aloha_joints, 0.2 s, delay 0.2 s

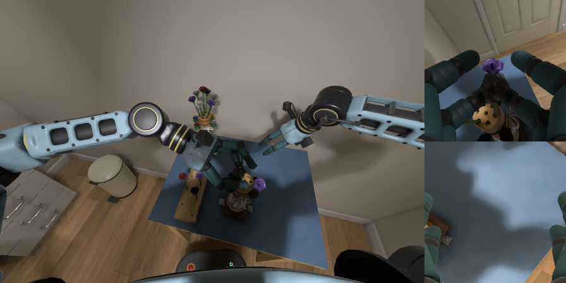R joints 119 74 -124 125 -98 66 -53, 452 -270 221, 30 8 -95, 26 -97 0, 112, tips 18 -65 131, 19 65 131, -19 64 131, -19 -65 131. L joints 83 42 -85 123 136 -42 17, 281 -83 345, -40 -83 -39, -82 51 -26, 27, tips 19 22 131, 19 -22 131, -19 -9 128, -19 8 128. Torso joints 756. Base. Camera 129 -7 651, 63 -5 -78, -7 -100 0
[1.441, 0.727, -1.486, 2.153, 2.366, -0.735, 0.293, 0.24, 0.019, 0.022, 0.131, 0.019, -0.022, 0.131, -0.019, -0.009, 0.128, -0.019, 0.008, 0.128, 2.081, 1.288, -2.164, 2.182, -1.706, 1.156, -0.932, 1.00, 0.018, -0.065, 0.131, 0.019, 0.065, 0.131, -0.019, 0.064, 0.131, -0.019, -0.065, 0.131, 0.756, 0.000, 0.000, 0.000]

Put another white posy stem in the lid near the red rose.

[1.411, 0.718, -1.500, 2.135, 2.348, -0.731, 0.266, 0.24, 0.019, 0.022, 0.131, 0.019, -0.022, 0.131, -0.019, -0.005, 0.126, -0.019, 0.004, 0.126, 2.081, 1.288, -2.164, 2.182, -1.706, 1.156, -0.933, 1.00, 0.018, -0.065, 0.131, 0.019, 0.065, 0.131, -0.019, 0.065, 0.131, -0.019, -0.065, 0.131, 0.756, 0.000, 0.000, 0.000]
